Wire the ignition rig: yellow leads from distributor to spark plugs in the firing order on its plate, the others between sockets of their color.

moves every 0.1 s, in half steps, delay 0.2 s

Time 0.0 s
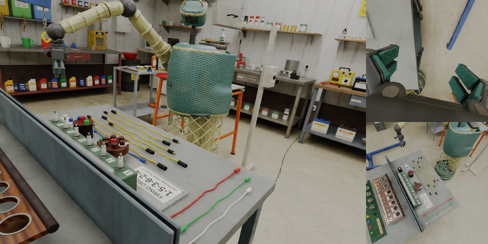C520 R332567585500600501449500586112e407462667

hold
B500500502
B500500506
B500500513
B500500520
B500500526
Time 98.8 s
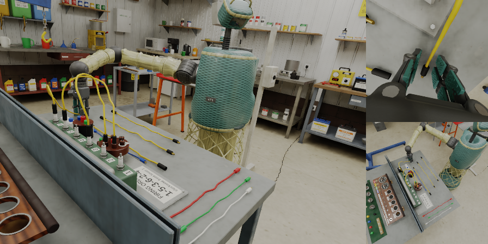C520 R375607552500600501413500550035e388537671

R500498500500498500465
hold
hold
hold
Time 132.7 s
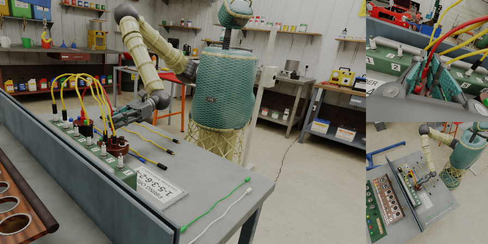C520 R447574451437520425424501565013e430480564

R507508506486500513500
R503514503492500508500
R502522500
R500522500
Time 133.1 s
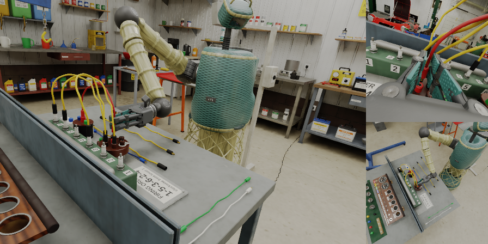C520 R448576452436507424423500564013e431484559

R500520500
R500512500
hold
hold
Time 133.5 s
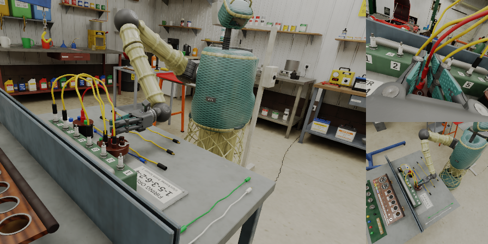C520 R448580452436505424424500565013e432487556

R499508498
R497506497
R495504495
R494504492
hold
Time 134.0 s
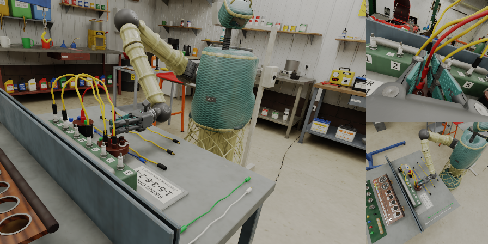C520 R448580452436506424424500564013e432487556

R497504497
R500502500
R503502503
R505502505
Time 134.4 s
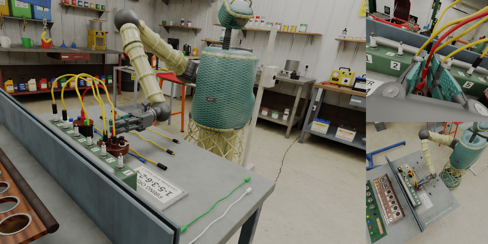C520 R448580452436507424424500564013e432487556

R506502508
R505500505
hold
hold
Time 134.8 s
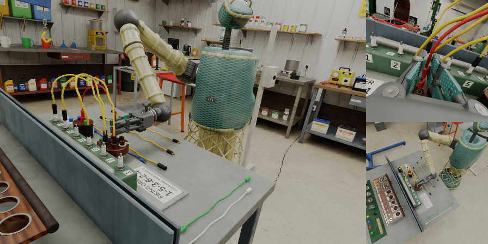C520 R449580452436506424424500564013e432487556

R503504503
R500508500
R500514500
R500516500
R500518500
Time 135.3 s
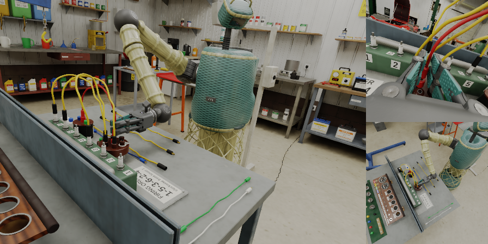C520 R449581452436506424424500564013e432487555

R500520498503500497500
R500524498
R500526498
R500528498
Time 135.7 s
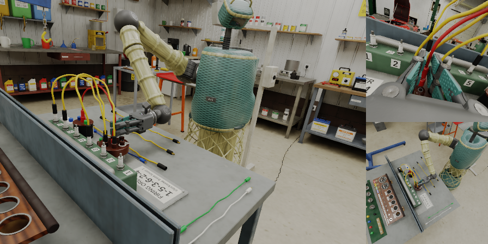C520 R449582452435505424424501565013e432488554

R500530498
hold
R500530498
hold
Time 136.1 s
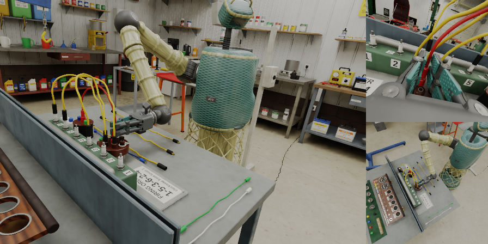C520 R449582452435505424424501565013e432489554

hold
R500530500
R498532501
R498534501
R498534500
R500534498
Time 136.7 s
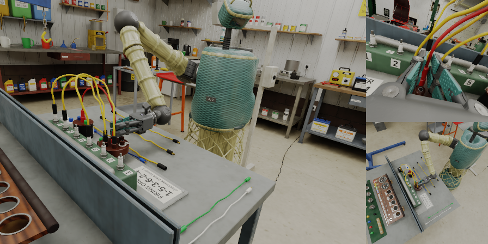C520 R449582452435504424424501565013e432489554

R502536499
R502536500
hold
hold
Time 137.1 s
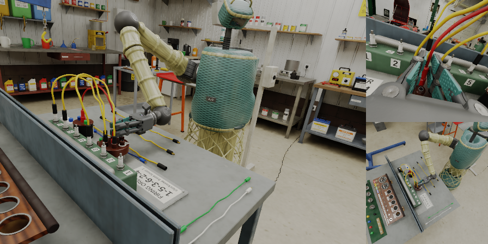C520 R449583452435504424424501565013e432490553

R500534500
hold
R500534502
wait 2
R500514500
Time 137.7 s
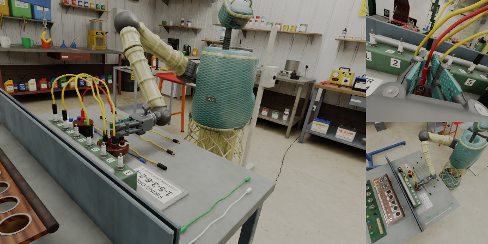C520 R449583452435504424424501565013e432490553

R500498500
R502494500
R501494502
hold
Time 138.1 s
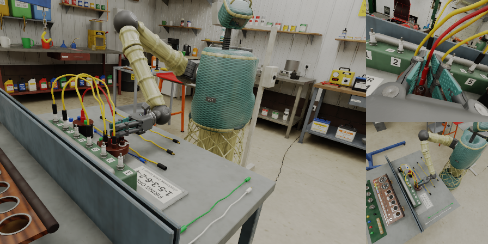C520 R448583452436507424424501564013e432489555

hold
R502498500
hold
hold
hold
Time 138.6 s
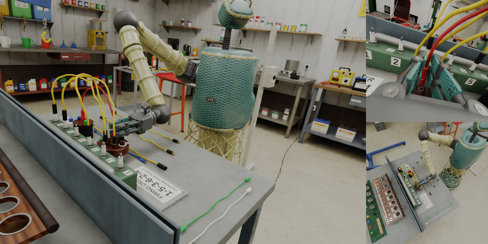C520 R448583452436507424424501564013e431488555

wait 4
R502498500500500500510
R502498500500500500508
hold
R500502500
hold
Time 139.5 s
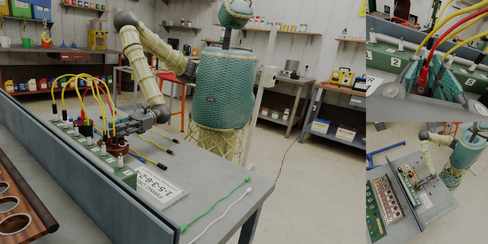C520 R448583452436507424424501564023e432488555

hold
R501500502
R506496508
R513490516
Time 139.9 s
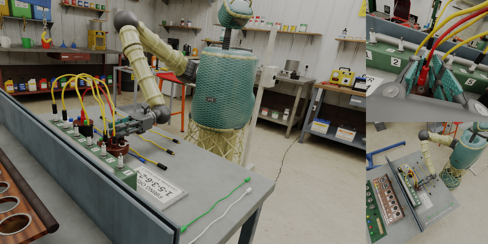C520 R448583452436508424424501564021e432488555

R522486526
R530482537500500500503
R540478547
R548474556502500500500
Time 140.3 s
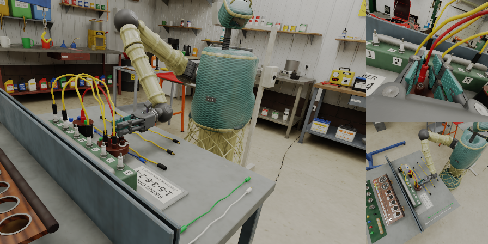C520 R451581455436508424424501564021e432487556

R550472556505502497500
R549470550510504494504
R539476535524510488500
R531482516536514480500
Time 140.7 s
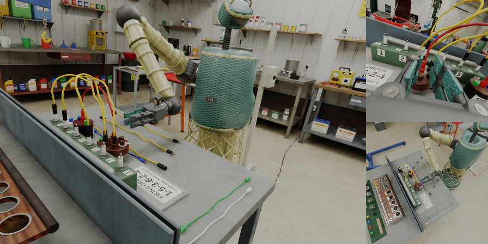C520 R461576466436510424424500565024e434481559

R523486500544518474500
R518490492550520467505e496480526
R518492488553522462500e494492517
R516494486552524460500e493504502
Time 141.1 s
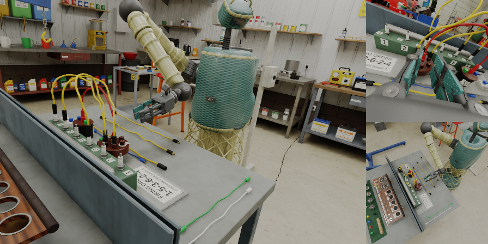C520 R468572471432535436430494571028e435473565

R516498486550526457500e492518490
R518504486549528455500e489534479
R518508486545530452500e485546471
R516512486541530451500e481556468
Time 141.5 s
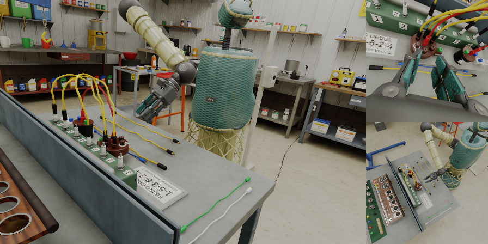C520 R471571468440573469440484579033e434473566

R516512487538532450500e477564467
R516514487536534449500e477570467
R516516486532536448500e474574471
R516518486525540449500e472572479
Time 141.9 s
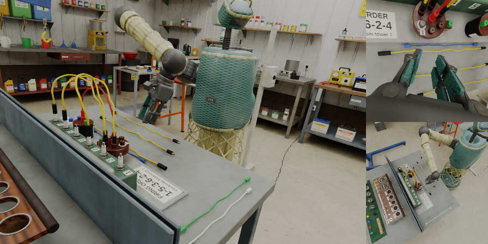C520 R475572465469595506452479585033e430485559

R516520486516548453500e464568495
R514522487509556457500e456562511
R514524487502560461500e447554530
R512526486495562464500e439550546
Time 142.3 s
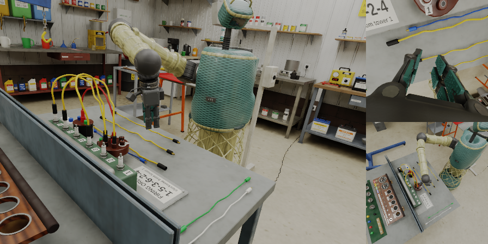C520 R479576462512596527471477593033e424500555

R512526486488564466500e436544558
R512526485486564467500e436544566
R512526485483564469500e439540571
R512528485479564470500e444534572
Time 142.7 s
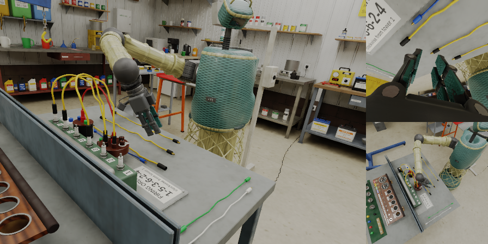C520 R482581458547588510510484598033e412510564

R512528485476560473500e454524567
R515532481475556477500e468514552
R519538476475550483500e490496522
R523546473478542488500
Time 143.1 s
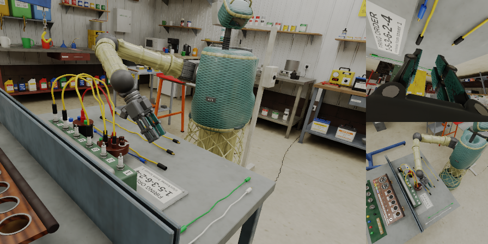C520 R484586454561574472550491586033e402517578

R528546472482532491500
R525544473484522496500e544444456
R518534480490514499500
R511524488496510501500
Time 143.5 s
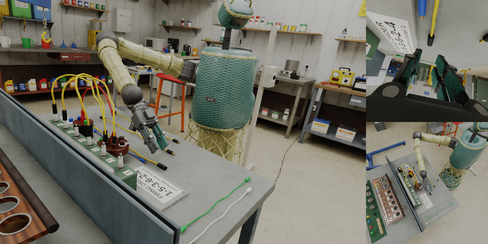C520 R489594448555561443574497567033e403513578

hold
R502504500
R502500500500500500500
hold
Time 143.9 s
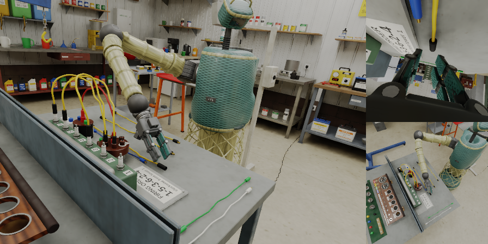C520 R491599445550558436579500562033e409505571

R502502500500500500496
R502510499500498500500
R500520498500496500495
R500526498
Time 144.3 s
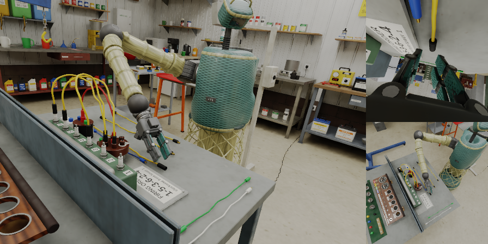C520 R492600445550558436579500561032e410505571

R500526500
R502520500
R502516500
R500510500
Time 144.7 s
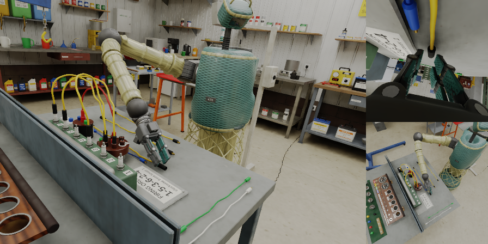C520 R492604444552558437578500563028e408510570

hold
hold
hold
R500504500500500500490
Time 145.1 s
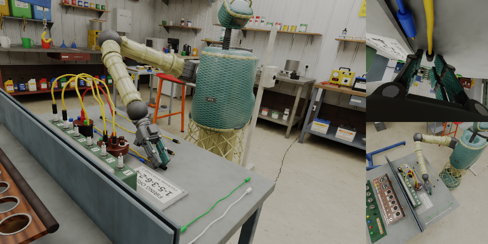C520 R492606444552557436578500563028e408512569

R500504500500500500490
R500504500500500500490
hold
hold
hold
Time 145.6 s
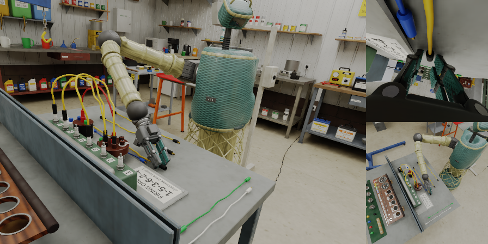C520 R492606444552557436578500563028e407512570

R500504500500500500482
hold
hold
hold
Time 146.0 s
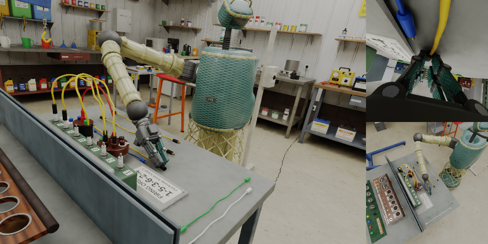C520 R492606444552557436578500563014e407512570

hold
hold
R500492500
R500478500
R500460500
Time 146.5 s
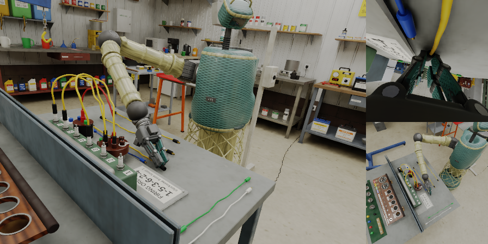C520 R492606444552557436578500563014e407512570

R500454500
R502470500
hold
hold
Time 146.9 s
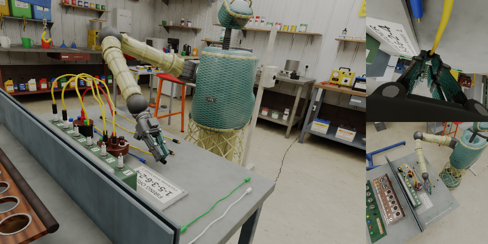C520 R492598444552557436578500563014e408508572

R500500500
R502496500
R508486502503496503500
R516476504508490508500
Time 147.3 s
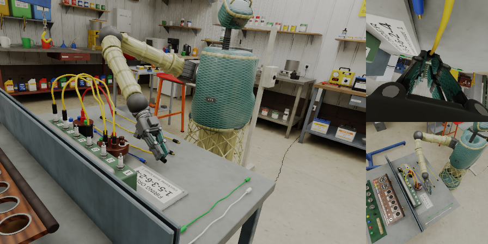C520 R492598444552557436578500563014e408507572

R531464510513484514500
R550458515516478517500e527464484
R575464523518474519500
R592474530519470521500
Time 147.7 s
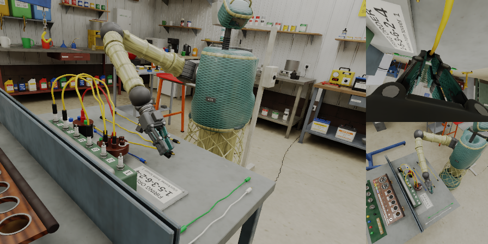C520 R496592446553565445572500570014e410503571

R607482534519468523500e574446445
R615488534518468525500e586446439
R618488532516470527500e596446438
R616482530513470528500e604448440
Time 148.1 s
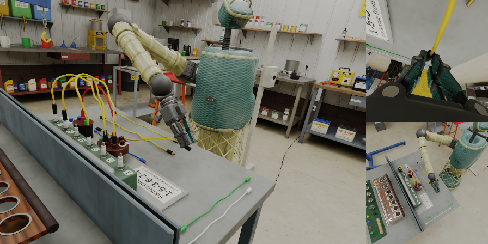C520 R517587452551580467554500584014e422492562

R613476525513468530500e610452441
R608466515511468530500e615456447
R592464505509470529500e611464454
R567462496507470529500e599474461
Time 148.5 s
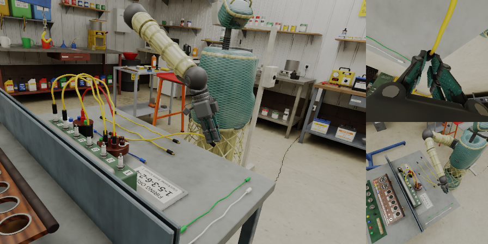C520 R542583458537592487533500594014e444481549

R519464482507470531500
R472468466505470530500
R431472454501468529500e525498490
R404476447498468531500e512500495
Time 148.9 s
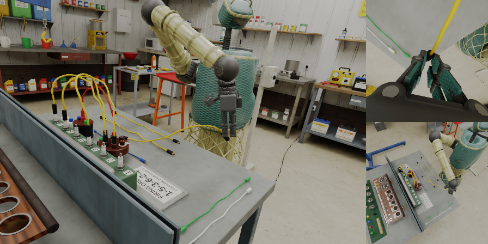C520 R551575455517599498511500599014e465474541

R395476444498470532500e509500496
R393476444496470532500e509496498
R391478441494470531500e508494502
R391476441492468533500e505494503
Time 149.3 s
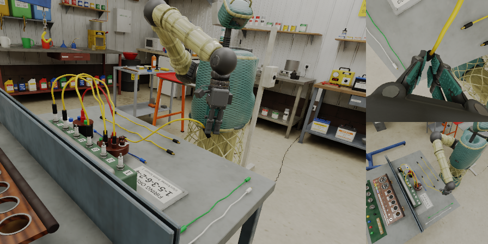C520 R531569444495600500487500599014e469474539

R389476441490468532500e500492506
R391474441486470530500e494492509
R391476441484470529500e489492512
R395480442485470527500e485496509
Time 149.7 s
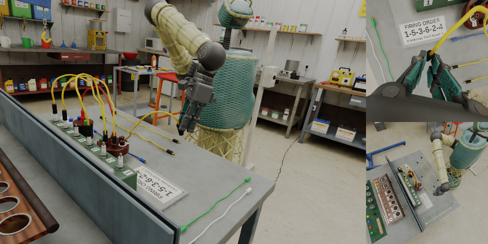C520 R507564431474596491464499593014e470474539

R405490443486474523500e484502506
R413500445487478519500e484510500
R425510448488482515500e483518496
R434518452491486512500e484524490
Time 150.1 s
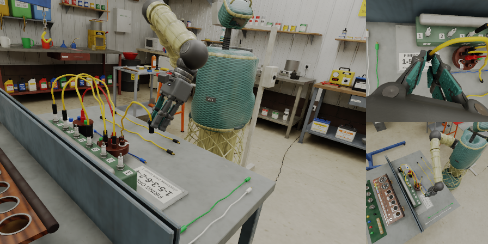C520 R486561419461588475446500584014e467473541

R445522457492490508500e487526486
R456522462492492506500e488524489
R468516473495494505500
R481510485497496503500
